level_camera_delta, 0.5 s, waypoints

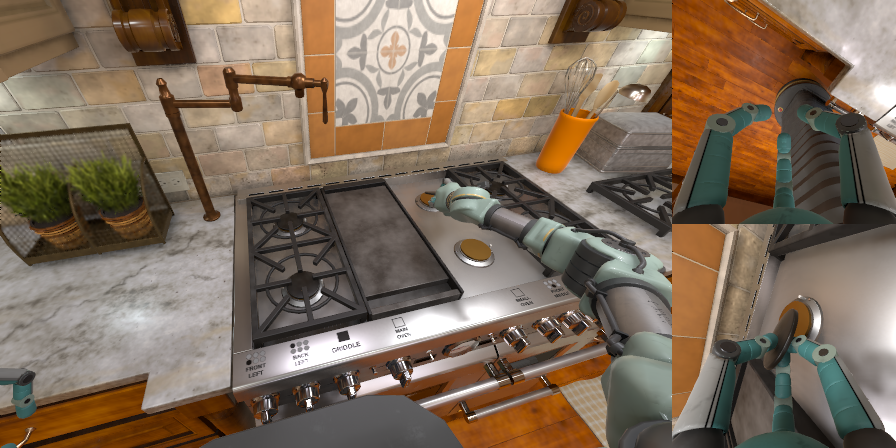R 332 522 722, 8 51 86, -5 86 -51, 2, tips 0 -16 146, 4 2 145, -6 2 145. L -439 449 93, 0 100 0, 27 0 96, 35, tips 0 26 147, 22 -12 147, -22 -13 147. Base. Head -14 41. Camera 587, 0 66 75, 100 0 0

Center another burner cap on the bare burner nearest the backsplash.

R502553522501501500513t500518490i476488481m523489482 L500500499500500500501t500501500i500500500m500500500 B500500500
